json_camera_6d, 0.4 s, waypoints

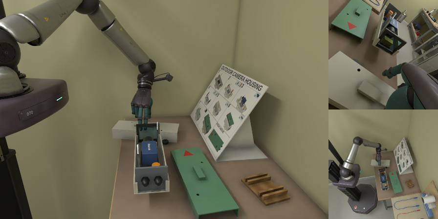R -75 50 963, 1 93 36, -15 35 -92, 96, tips 15 -12 123, 24 103 125, 6 106 125, -10 40 66, -21 39 59. Base. Camera 455, 0 -93 -35
{"arm": {"position": [-0.075, 0.050, 0.963], "rotation": [0.989, 0.046, -0.141, -0.148, 0.353, -0.924], "gripper": 0.096, "thumb": [0.015, -0.012, 0.123], "index": [0.024, 0.103, 0.125], "middle": [0.006, 0.106, 0.125], "ring": [-0.010, 0.040, 0.066], "little": [-0.021, 0.039, 0.059]}, "base": [0.000, 0.000, 0.000]}

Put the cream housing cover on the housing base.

{"arm": {"position": [-0.075, 0.072, 0.971], "rotation": [0.989, 0.046, -0.141, -0.148, 0.353, -0.924], "gripper": 0.096, "thumb": [0.015, -0.012, 0.123], "index": [0.024, 0.105, 0.124], "middle": [0.006, 0.106, 0.125], "ring": [-0.010, 0.040, 0.066], "little": [-0.021, 0.039, 0.058]}, "base": [0.000, 0.000, 0.000]}
